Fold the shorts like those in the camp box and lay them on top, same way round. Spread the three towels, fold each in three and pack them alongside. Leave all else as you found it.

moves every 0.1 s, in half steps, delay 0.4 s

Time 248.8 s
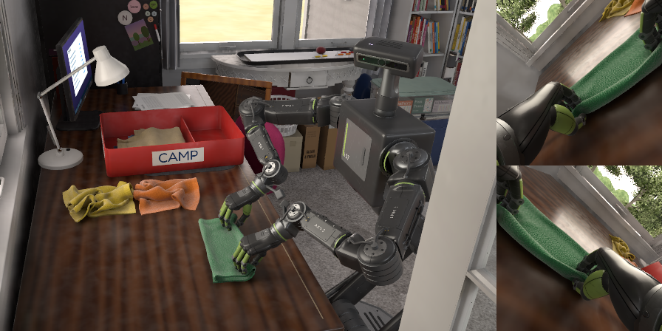C527 R496731602483598494407482468007t516541621i521562625m504564625r487561622l472563609e510664684 L508731551482598497597518514010t516461621i521437625m504435624r488438622l472437609e582677492

R503500503l501499500 L506502501
R503494503i500491498 L506496501t500491497m500505499r500502499l501501500
R501484503m500496499r500498499e497482501 L502486501
R499472502t500510496m500496499l500499500 L500474500
R496456500i499491497m500496499 L498456499500498500500t500490497i499507498m501505499r500501500l500501500
R493442501500498500500m500496499r500499500l500499500 L494442499r500501500e488470497
R484426501500494500500 L488426503500496500500e478460499
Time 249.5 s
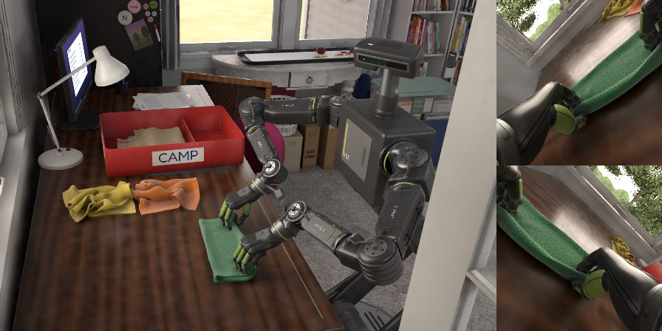C527 R496730602483598494407482468006t516541622i521561625m504563624r487559622l473560609e510663684 L509730551482598497597518514009t516461622i521438625m504436624r488440622l472438609e582676492

R475416502500492500500r500499500l500499500 L482416505500496500500t501489496i500508498m500505499r500502500l500501500
R465408504500492500500r500499500 L477408507500496500500
R460406506500492500500t500511496e512438527 L474406508500494500500l500501500
R459410507500492500500i500491497 L474410512500494500500i499509497m500505498r500501500l500501500
R457416511500492500500 L475416517500494500500t500488496l500501500
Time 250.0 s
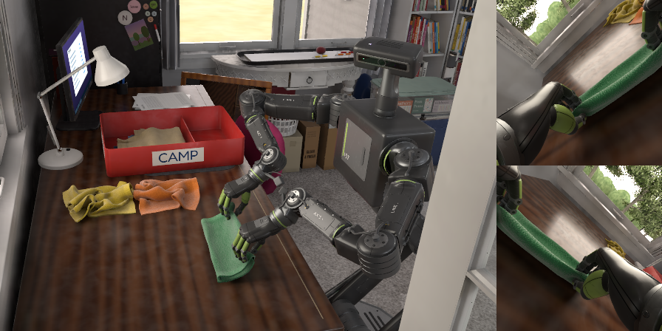C527 R493716602484598494408483466006t516541622i521561625m504561625r487558622l473559609e510653688 L506716551483598497597517517008t516461622i521438625m504438625r488441621l473439609e578668491

R455424516500490500500m500496499r500499500 L471422524500492500500e452460533
R451428526499488502500t500511496 L469428534500488500500r500501500l500501500e447458539
R446432536497488501500 L467432547500488500500e438458553
R441434547498488499500i499490497 L464434558499488502500m500505498
R436438556500488500500 L460438567497488501500
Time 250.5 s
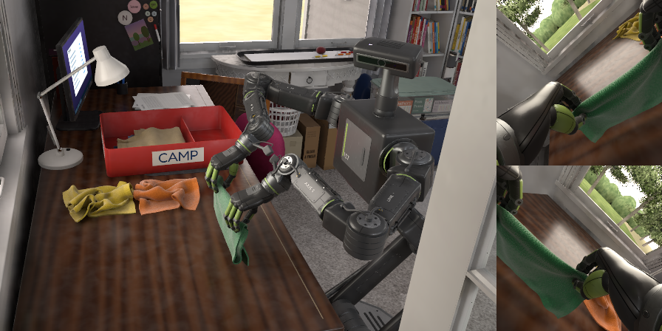C527 R482692604485599493411483459005t517541622i521561625m504561625r487557622l473559609e514640695 L499693554483598496596517522007t516461622i520439625m504438625r488443622l473441609e568658496

R433436559499488502500 L457438573499488502500
R438452557499490502500t500512496l500499500 L463452569500490500500
R448460551501490503500r500499500e509494513 L470462559500492500500
R461470537m501496499e506494507 L477470544499494502500
R473478525502496501500t500512495m501495498e503496503 L484478530501494503500
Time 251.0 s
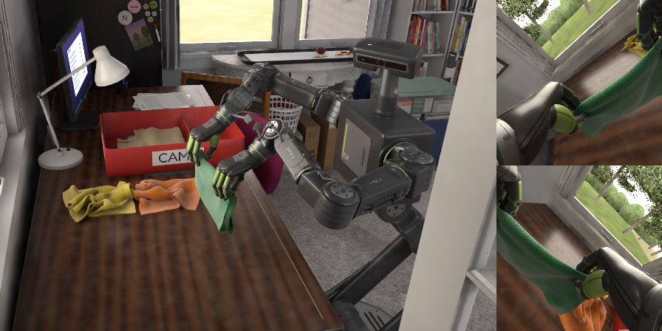C527 R468676614486599491415483450005t517540622i521561625m504561625r487557622l473559609e519636704 L489677566483598494593518531007t515461623i520439625m504438625r488443622l472442609e554649510

R488488512i500489496 L493490515
Rr500499500l500499500
hold
hold
hold
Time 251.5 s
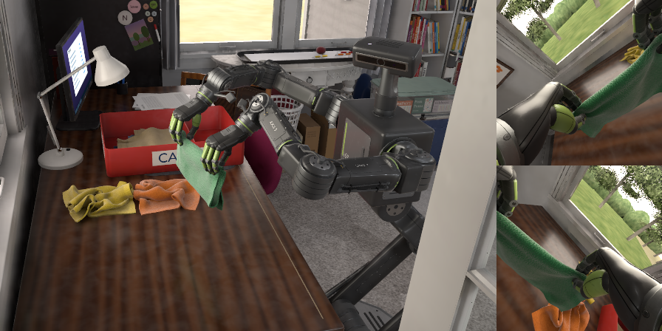C527 R454667627486599490419483444005t517541623i521561626m504561625r487556622l472558609e522635708 L481667582484598493591517539007t515461623i520439625m504438625r488443622l472442609e544642528

hold
hold
R503498497 L503498497
hold
hold
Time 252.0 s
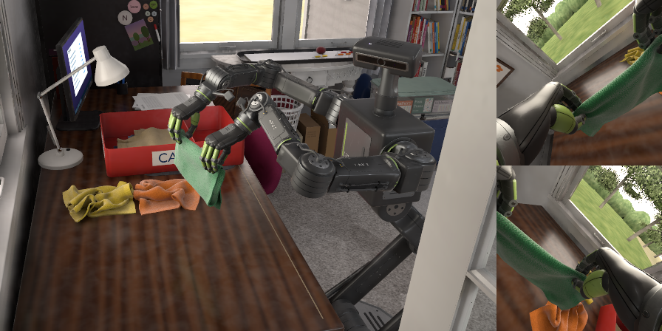C527 R454667627486599490419483444005t518541622i521561625m504560625r487555622l472557609e522635708 L481667582484598493590518539007t515461623i520439625m504438625r488443622l472442609e544642528

hold
hold
hold
hold
hold
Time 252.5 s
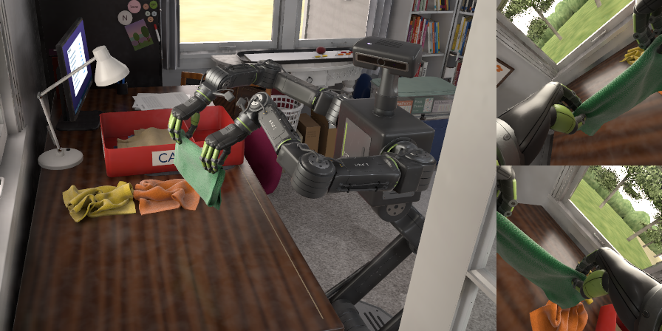C527 R454667627486599490419483444005t518541622i521561625m504560625r487555622l472557609e522635708 L481667582484598493590518539007t515461623i520439625m504438625r488443622l472442609e544642527

hold
hold
hold
hold
hold
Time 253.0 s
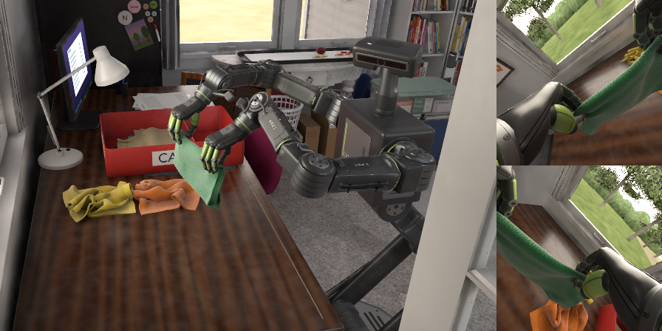C527 R454667627486599490419483444005t518541622i521561625m504560625r487555622l472557609e522635708 L481667582484598493590518539007t515461623i520439625m504438625r488443622l472442609e544642527

hold
hold
hold
hold
hold
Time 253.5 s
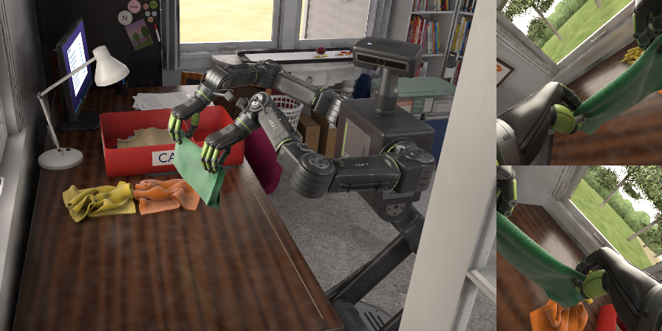C527 R454667627486599490419483444005t518541622i521561625m504560625r487555622l472557609e522635708 L481667582484598493590518539007t515461623i520439625m504438625r488443622l472442609e544642527

hold
hold
hold
hold
hold
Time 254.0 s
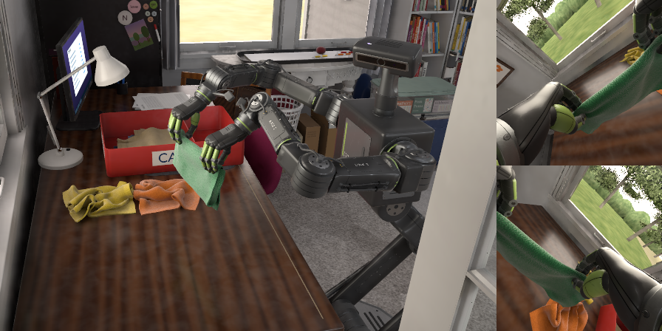C527 R454667627486599490419483444005t518541622i521561625m504560625r487555622l472557609e522635708 L481667582484598493590518539007t515461623i520439625m504438625r488443622l472442609e544642527

hold
hold
hold
hold
hold
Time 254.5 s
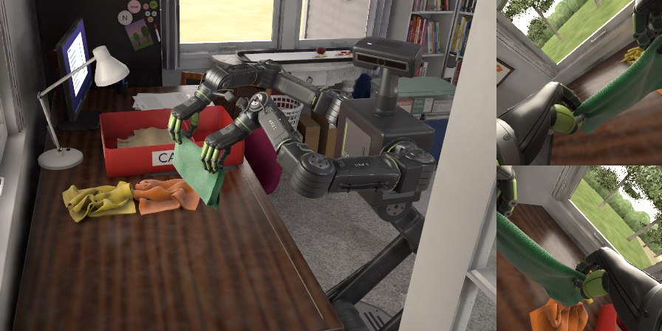C527 R454667627486599490419483444005t518541622i521561625m504560625r487555622l472557609e522635708 L481667582484598493590518539007t515461623i520439625m504438625r488443622l472442609e544642527

hold
hold
hold
hold
hold
B500499499
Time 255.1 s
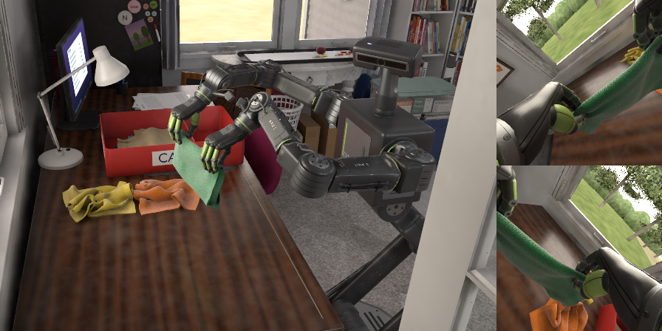C527 R454667627486599490419483444005t518541622i521561625m504560625r487555622l472557609e522635708 L481667582484598493590518539007t515461623i520439625m504438625r488443622l472442609e544642527

B500494497
B499486494
B498477491
B497469487
L501496507498500499500 B497462483
L502498505 B496455480
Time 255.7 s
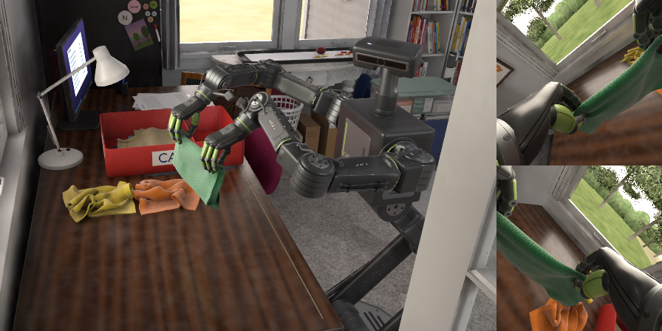C527 R454667627486599491419483444005t518541622i521561625m504560625r487555622l472557609e522635709 L481667582484598493591518539007t515461623i520439625m504438625r488443622l472442609e543642529

B496450478
B495446477
B495443475
L503496499 B494440474
B494439473
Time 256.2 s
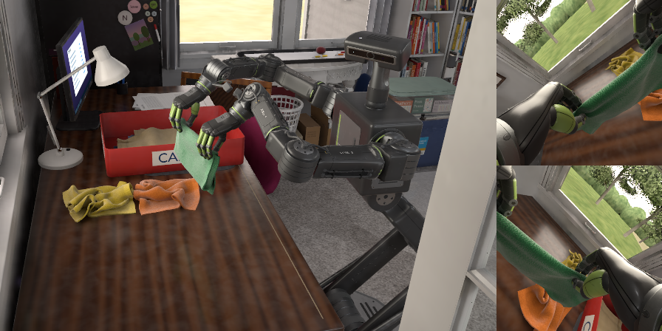C527 R451667653485599491416483448005t518541622i521561625m504560625r487555622l472557609e524635731 L476667607484598494593517534007t515461623i520439625m504438625r488443622l472442609e536642550

B494439473
B494440474
B495443475
B495446477
B496451479
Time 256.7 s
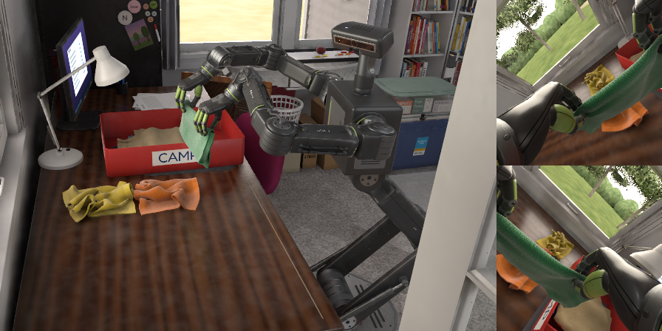C527 R451667700485599492412483457005t517541622i521561625m504561625r487555622l472557609e531635770 L471667651483598495595517525007t516461623i520439625m504438625r488443622l472442609e525642588

B496457481
B497463483
B497470487
B498478491
B499487494
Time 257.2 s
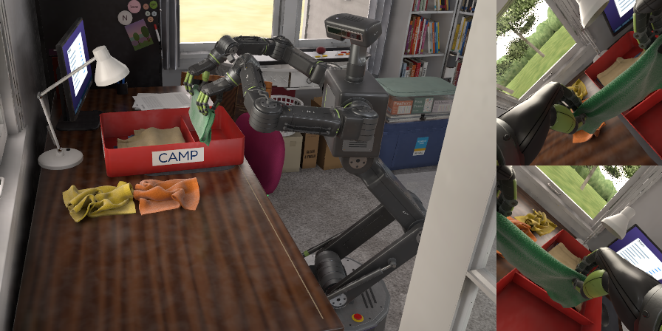C527 R455667748484598494408483465005t517541622i521561625m504561625r487555622l472557609e542635811 L470667697483598497597517515007t516461623i520439625m504438625r488443622l472442609e517642631

hold
hold
hold
hold
hold
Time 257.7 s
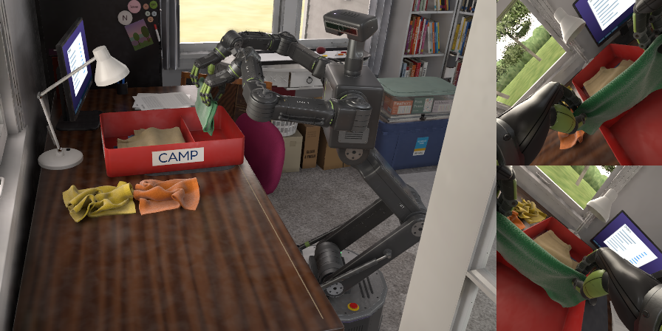C527 R458667766484598494406483469005t517541622i521561625m504561625r487555622l472557609e546635824 L471667715483598497598517511007t516461623i520439625m504438625r488443622l472442609e516642644

hold
hold
hold
hold
hold
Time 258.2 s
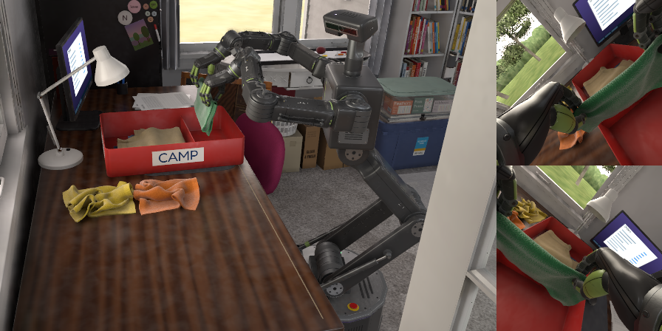C527 R458667765484599495406483469005t517541622i521561625m504561625r487555622l472557609e546635824 L471667714483598498598517511007t516461623i520439625m504438625r488443622l472442609e516642645

hold
hold
L503498499
hold
hold
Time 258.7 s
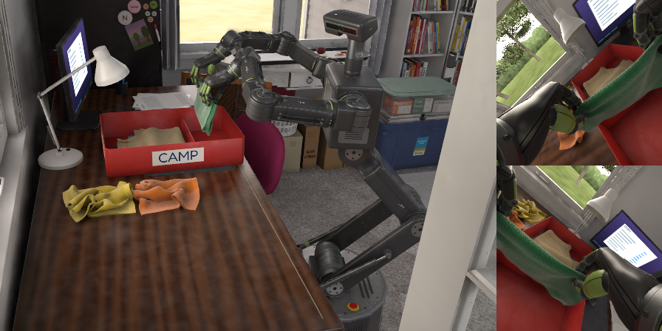C527 R458667765484599495406483469005t517541622i521561625m504561625r487555622l472557609e546635824 L471667714483598498598517511007t516461623i520439625m504438625r488443622l472442609e516642645

hold
hold
hold
hold
hold
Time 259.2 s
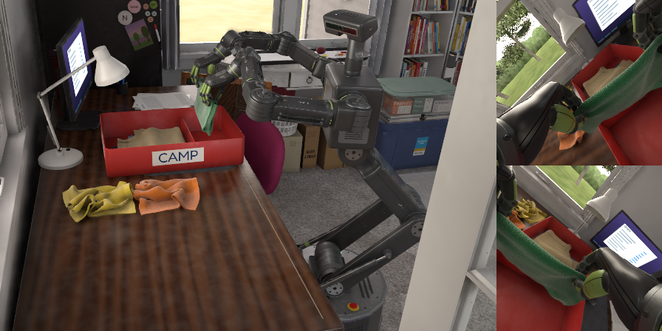C527 R458667765484599495406483469005t517541622i521561625m504561625r487555622l472557609e546635824 L471667715483598498598517511007t516461623i520439625m504438625r488443622l472442609e516642645

hold
hold
hold
hold
hold
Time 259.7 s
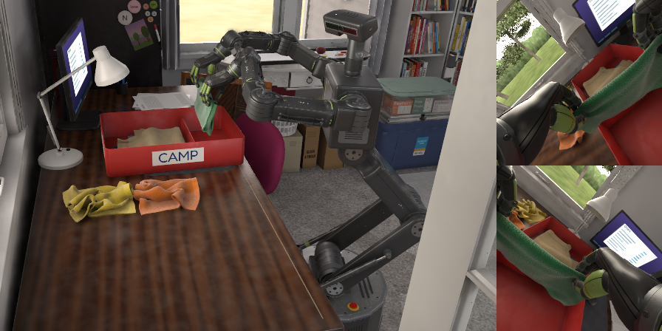C527 R458667765484599495406483469005t517541622i521561625m504561625r487555622l472557609e546635824 L471667715483598498598517511007t516461623i520439625m504438625r488443622l472442609e516642645

hold
hold
R490500517500498500500 L492500516500498500500
R475506535500496500500 L483506536500494500500
R463516551500494500500 L473516554500490500500
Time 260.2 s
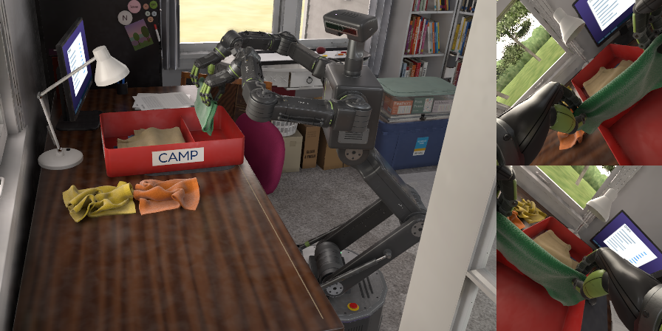C527 R458667765484599495406483469005t517541622i521561625m504561625r487555622l472557609e546635824 L471667715483598498598517511007t516461623i520439625m504438625r488443622l472442609e516642645

R459524554500492500500 L469524556502488501500
R473534534 L479534536502492501500
R489544510 L490544511502496501500t501488495
R497556497502498501500 L497558497502498501500
R499568493e497522501 L501570494e499536497
